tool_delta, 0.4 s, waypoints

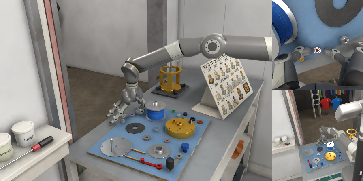R -51 705 1235, -4 99 9, -91 0 -41, 32, tips 0 -29 158, 30 124 158, 0 26 160, -30 124 158. Base. Camera 1522, -2 41 91, 100 4 0

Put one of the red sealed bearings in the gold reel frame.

R500501501500500500498t500502500i500500499m500498500r500500499 B500500500
